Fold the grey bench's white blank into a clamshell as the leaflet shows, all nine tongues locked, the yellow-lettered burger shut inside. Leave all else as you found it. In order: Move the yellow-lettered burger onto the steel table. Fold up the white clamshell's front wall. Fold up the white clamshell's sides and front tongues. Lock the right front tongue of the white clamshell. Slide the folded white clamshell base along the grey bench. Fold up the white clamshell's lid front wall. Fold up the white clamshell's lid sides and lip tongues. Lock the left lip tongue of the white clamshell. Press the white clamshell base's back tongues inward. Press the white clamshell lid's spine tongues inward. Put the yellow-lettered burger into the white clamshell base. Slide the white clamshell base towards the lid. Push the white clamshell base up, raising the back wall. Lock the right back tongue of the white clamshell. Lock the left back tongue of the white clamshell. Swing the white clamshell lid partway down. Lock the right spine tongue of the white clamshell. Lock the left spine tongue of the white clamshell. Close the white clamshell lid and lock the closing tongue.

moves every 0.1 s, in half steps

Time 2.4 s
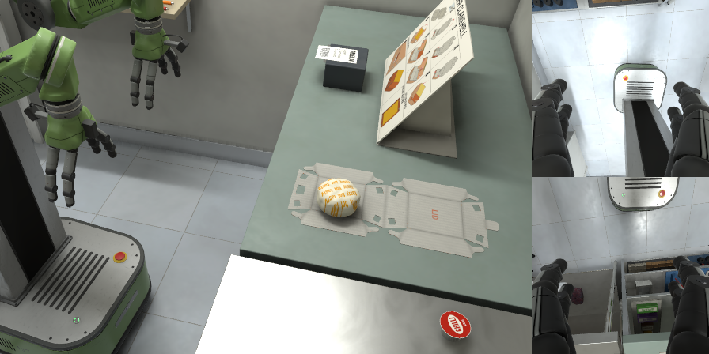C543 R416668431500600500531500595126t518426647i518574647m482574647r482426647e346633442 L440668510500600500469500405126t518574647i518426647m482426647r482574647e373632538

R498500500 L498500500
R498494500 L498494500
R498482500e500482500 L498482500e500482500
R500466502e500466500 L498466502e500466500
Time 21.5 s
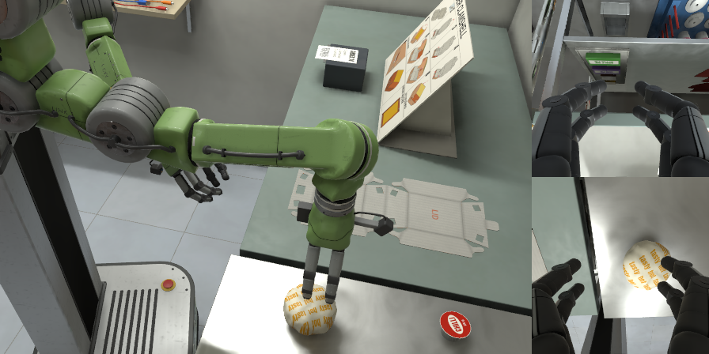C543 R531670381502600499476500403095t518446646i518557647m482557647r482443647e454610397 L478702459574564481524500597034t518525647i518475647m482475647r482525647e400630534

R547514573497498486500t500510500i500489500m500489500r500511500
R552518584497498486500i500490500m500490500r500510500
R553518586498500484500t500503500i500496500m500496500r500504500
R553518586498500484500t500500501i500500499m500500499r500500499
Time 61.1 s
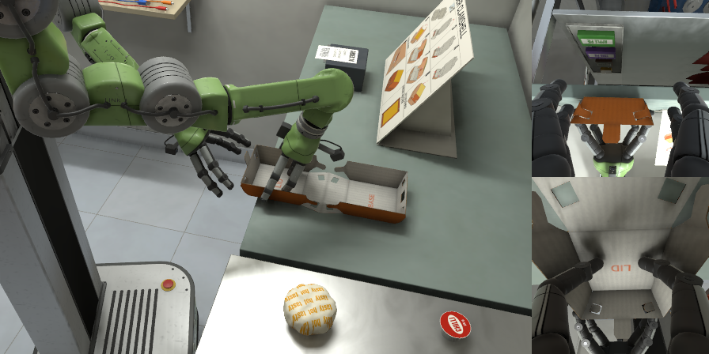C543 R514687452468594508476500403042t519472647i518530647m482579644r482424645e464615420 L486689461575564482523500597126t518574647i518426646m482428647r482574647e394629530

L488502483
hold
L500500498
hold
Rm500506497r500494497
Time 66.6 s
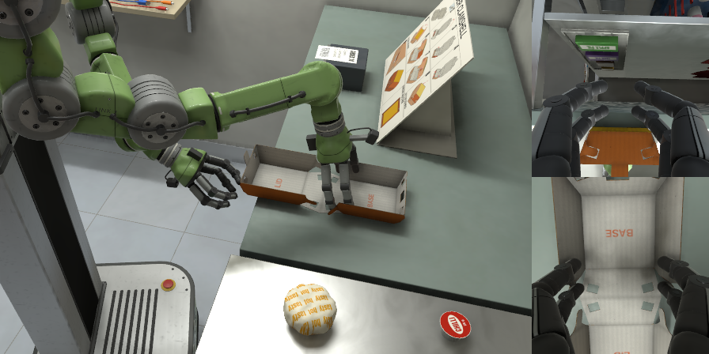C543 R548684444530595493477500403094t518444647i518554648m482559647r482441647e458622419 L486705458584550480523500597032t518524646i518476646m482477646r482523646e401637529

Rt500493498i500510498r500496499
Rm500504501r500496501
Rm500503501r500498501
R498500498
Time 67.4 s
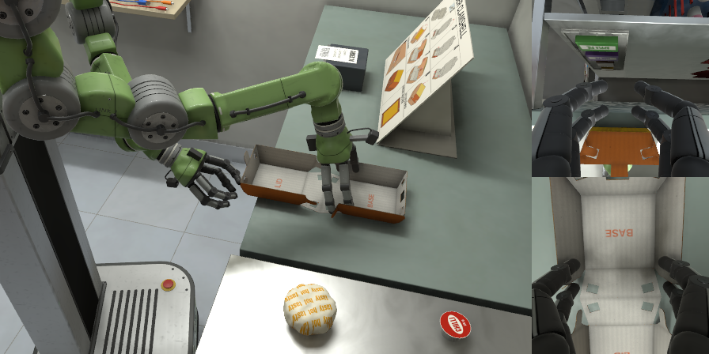C543 R548684444530595493477500403096t519443646i518555647m482568647r482434648e458622419 L486705458584550480523500597032t518524646i518476646m482477646r482523646e401637529

hold
hold
hold
hold
R498498500t500504500i500497499m500494500r500504499
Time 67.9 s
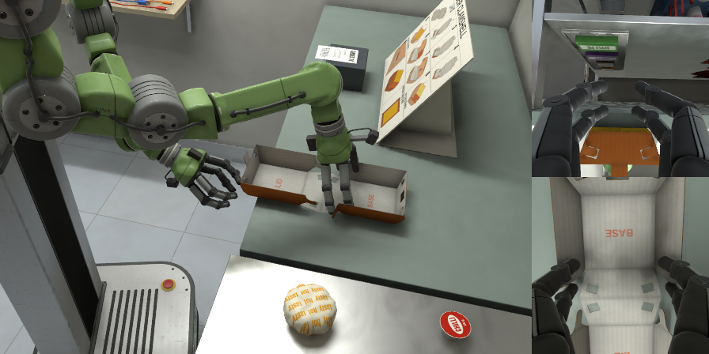C543 R548684444530595493477500403096t519443646i518555647m482569646r482432647e458622419 L486705458584550480523500597032t518524646i518476646m482477646r482523646e401637529

R498496500t500509500i500492499m500488500r500509499
R498492500t500510500i500496499m500487500r500511499
R498484500502500502500t500506500i500495500m500487500r500512500
R492468501503500508500i500497500m500488500r500512500
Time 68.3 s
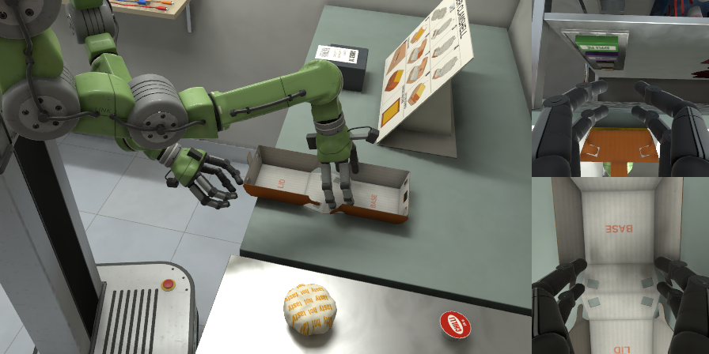C543 R548683444530595493477500403083t519451646i518550646m482557646r482442646e458622419 L486705458584550480523500597032t518524646i518476646m482477646r482523646e401637529

R482458502504500521500t500501500m500494500r500506500
R459466508509500547500t500496500m500495500r500505500
R440484512515500570500t500499500
R438506514516500574500t500499500i500499500m500498500r500501500
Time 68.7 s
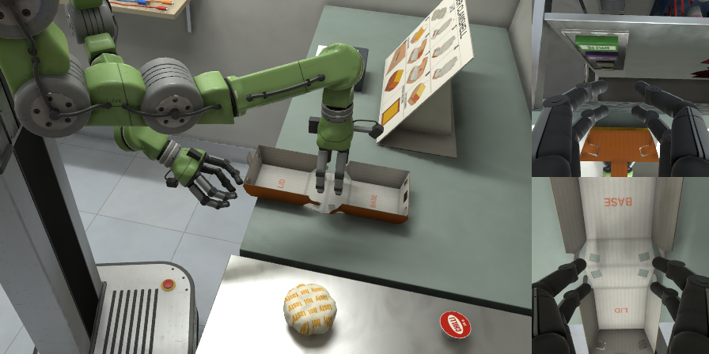C543 R539677446500600500477500403081t519450646i518547646m482548646r482452646e467613420 L486705458584550480523500597032t518524646i518476646m482477646r482523646e401637529

R445524510515500564500t500504500i500492500m500492500r500508500
R465532506510500539500t500502500i500500501m500500501r500501500e548492505 Le500498500
R484530500i500501500m500501500e522512502
R494520499m500503500
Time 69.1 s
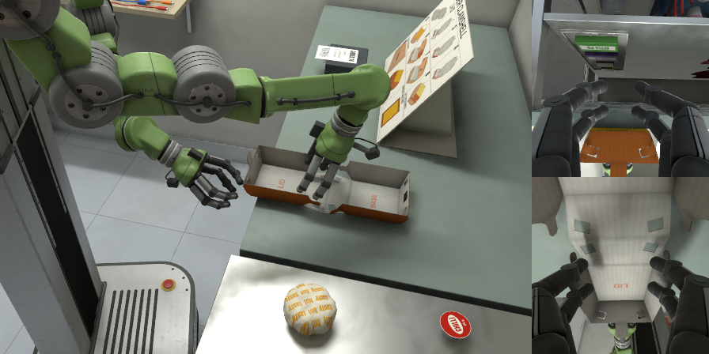C543 R531683448470595507477500403077t519453646i518545647m482546647r482454646e477610421 L487706458584550480523500597032t518524646i518476646m482477646r482523646e401636529

hold
R498498500500500500500i500501500
hold
hold
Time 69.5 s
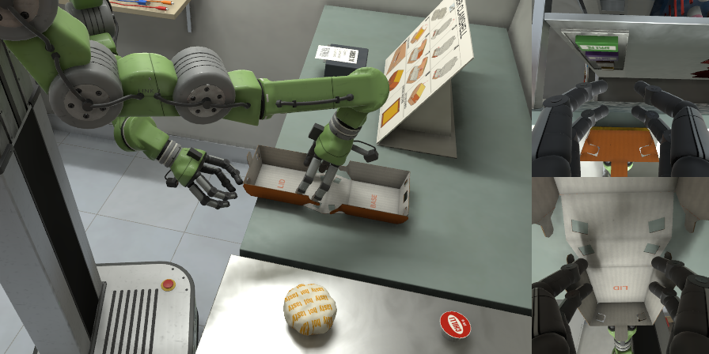C543 R531684448470595507477500403078t519453646i518547647m482547646r482453646e477610421 L486705458584550480523500597032t518524646i518476646m482477646r482523646e401637529

hold
hold
R496500500t500495500i500505500m500506500r500494500
Rt500489500i500511500m500511500r500489500
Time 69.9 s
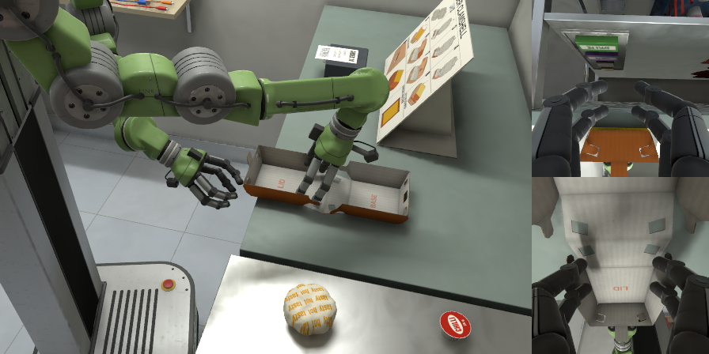C543 R531684448470595507477500403083t519450646i518549647m482550647r482450647e477610421 L486705458584550480523500597032t518524646i518476646m482477646r482523646e401637529

R496502500500502500500t500489500i500511500m500511500r500489500
Rt500492500m500508500r500492500
Rt500494500i500506500m500508500r500492500
Ri500505499m500508499r500493499
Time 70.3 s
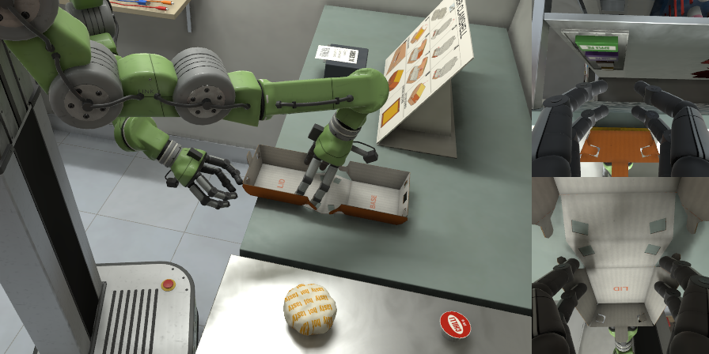C543 R531684448470595507476500403100t519441647i518557647m482554648r482445648e477610421 L486705458584550480523500597032t518524646i518476646m482477646r482523646e401637529

R498500498i500505499m500508499r500492499
Rt500498499m500509498
Ri500504499m500510498r500491498
Rt500495500i500503501
